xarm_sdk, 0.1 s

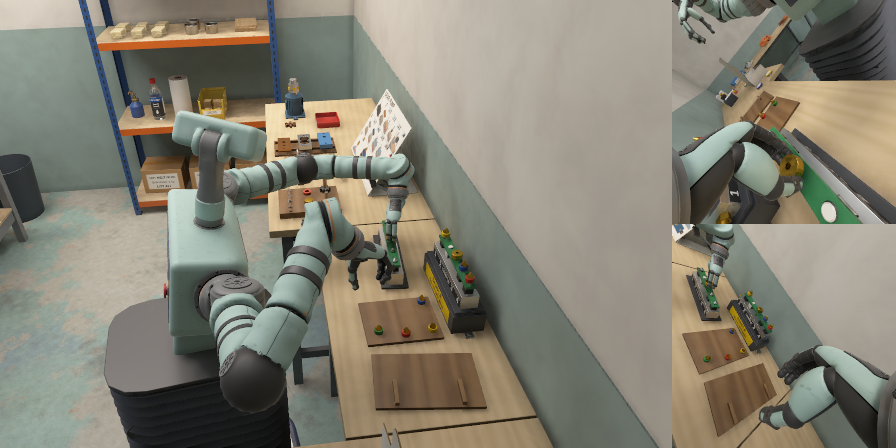R 349 -273 335, 0 0 -100, 98 17 0, 42, tips 13 12 105, 18 66 105, 3 67 105. L 580 176 99, 0 -1 -100, 39 92 -1, 24, tips 12 -21 104, 18 -58 105, 3 -56 105. Base. Camera 76 -1029 1002, 22 80 -55, 96 -27 -1
right.set_servo_cartesian([348.6, -272.5, 334.7, -179.9, -0.2, 100.1])
right.set_gripper_position(442)
right.move_thumb(13.0, 11.9, 104.7)
right.move_index(18.3, 66.2, 105.5)
right.move_middle(3.4, 66.6, 105.3)
left.set_servo_cartesian([579.6, 176.1, 98.5, -179.7, 0.1, 157.2])
left.set_gripper_position(252)
left.move_thumb(12.0, -20.7, 104.4)
left.move_index(18.1, -58.2, 105.4)
left.move_middle(3.4, -56.2, 104.8)
base.move(0.0, 0.0, 0.0)

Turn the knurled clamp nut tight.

right.set_servo_cartesian([348.2, -272.3, 334.8, -179.9, -0.1, 100.1])
right.set_gripper_position(447)
right.move_thumb(13.2, 11.1, 104.6)
right.move_index(18.3, 66.3, 105.5)
right.move_middle(3.4, 67.0, 105.4)
left.set_servo_cartesian([578.8, 176.4, 99.0, -179.6, 0.0, 172.1])
left.set_gripper_position(282)
left.move_thumb(12.5, -19.2, 104.4)
left.move_index(18.0, -60.7, 105.4)
left.move_middle(3.3, -58.8, 104.8)
